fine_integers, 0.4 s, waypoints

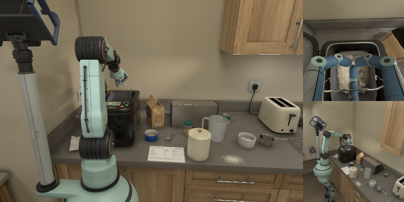R 561 30 352, 65 -2 -76, -41 -85 -32, 8, tips 0 -13 132, 11 6 133, -9 6 132. Base. Camera -643 -277 699, 93 7 -37, 8 -100 -1
56072,2965,35202,-26953,7711,-10013,816,0,-1274,13249,1104,585,13259,-929,589,13226,0,0,0

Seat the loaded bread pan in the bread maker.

55608,3020,35364,-26971,7714,-9982,919,0,-1282,13250,1121,598,13274,-1029,638,13222,-1,-16,0
